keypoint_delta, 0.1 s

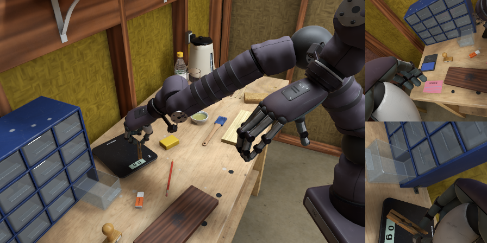R -161 594 765, -14 94 31, -98 -8 -21, 0, tips 15 29 140, 15 53 141, 7 36 71, -9 34 62, -23 33 56. L 180 368 456, 0 100 0, 99 0 16, 114, tips 15 24 137, 21 -109 141, 4 -109 141, -13 -110 136, -28 -111 118. Camera 1598, -1 56 83, 100 2 0

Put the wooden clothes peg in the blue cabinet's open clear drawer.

R463495444482495508492495507t501506498i501494498m500500500r500500501l500500501 L500500500500500500500500500
